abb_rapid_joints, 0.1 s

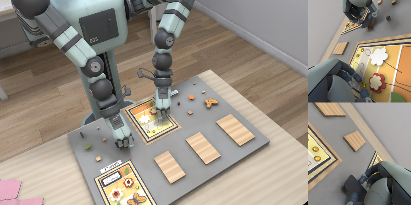R joints 136 1 22 109 22 9 6, 545 -116 838, 0 1 -100, 100 -1 0, 13, tips 14 20 90, 15 55 91, 5 37 58, -8 35 51. L joints 124 19 43 114 28 15 -32, 496 50 823, -1 0 -100, -87 50 1, 9, tips 14 -23 90, 15 -52 92, 5 -37 58, -8 -35 51. Torso joints 628. Base. Camera 1006 -243 1516, -61 32 -73, 51 86 -5
T_ROB_R: MoveAbsJ [135.8,1.5,21.6,109.3,21.8,9.5,6.2], vmax, fine, tool0;
T_ROB_R: g_MoveTo 13.0;
T_ROB_R: Set_thumb [13.8,20.2,90.4];
T_ROB_R: Set_index [14.6,54.8,90.8];
T_ROB_R: Set_middle [5.4,36.7,57.7];
T_ROB_R: Set_ring [-8.3,34.7,51.4];
T_ROB_L: MoveAbsJ [124.0,19.3,43.3,114.1,27.9,14.7,-31.7], vmax, fine, tool0;
T_ROB_L: g_MoveTo 8.7;
T_ROB_L: Set_thumb [13.8,-23.1,90.1];
T_ROB_L: Set_index [14.8,-52.4,91.7];
T_ROB_L: Set_middle [5.5,-36.5,57.8];
T_ROB_L: Set_ring [-8.3,-34.6,51.4];
Set_torso [628.1];
Set_base [0.0,0.0,0.0];

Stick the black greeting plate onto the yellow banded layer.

T_ROB_R: MoveAbsJ [138.5,-1.0,24.6,112.8,24.3,9.5,10.8], vmax, fine, tool0;
T_ROB_R: g_MoveTo 10.5;
T_ROB_R: Set_thumb [13.8,22.2,89.4];
T_ROB_R: Set_index [14.4,53.0,90.2];
T_ROB_R: Set_middle [5.4,36.7,58.1];
T_ROB_R: Set_ring [-8.3,34.7,51.3];
T_ROB_L: MoveAbsJ [127.2,21.1,43.5,115.4,28.7,12.4,-31.6], vmax, fine, tool0;
T_ROB_L: g_MoveTo 7.6;
T_ROB_L: Set_thumb [13.8,-24.9,90.0];
T_ROB_L: Set_index [14.8,-53.4,91.7];
T_ROB_L: Set_middle [5.5,-36.6,59.8];
T_ROB_L: Set_ring [-8.3,-34.6,53.4];
Set_base [0.1,-0.1,0.0];
